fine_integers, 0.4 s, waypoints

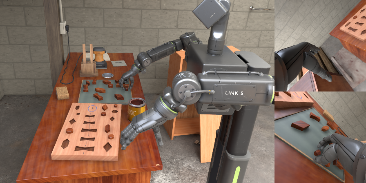R 408 -414 29, 0 0 -100, 100 7 0, 31, tips 13 18 105, 20 61 105, 5 61 105, -8 34 55, -18 33 50. L 353 445 272, 0 0 -100, -100 0 0, 81, tips 13 10 103, 18 -89 104, 3 -90 105, -11 -90 102, -24 -88 86. Base. Camera 393 1040 720, -3 -90 -44, -100 1 4
40806,-41355,2900,-21477,-22928,10,3084,1267,1768,10456,2005,6111,10536,526,6113,10503,-803,3419,5528,-1759,3301,4986,35262,44514,27249,22195,-22211,-17,8060,1262,1036,10329,1774,-8906,10424,333,-8956,10524,-1056,-9011,10210,-2368,-8789,8573,0,0,0

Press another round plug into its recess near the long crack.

40794,-41341,2925,-21482,-22934,13,1929,1275,2414,10456,2006,5458,10538,525,5513,10505,-805,3422,5479,-1787,3304,4967,35229,44513,27258,22185,-22200,0,8060,1262,1036,10329,1774,-8906,10424,333,-8956,10524,-1056,-9011,10210,-2368,-8789,8573,-1,-7,-1
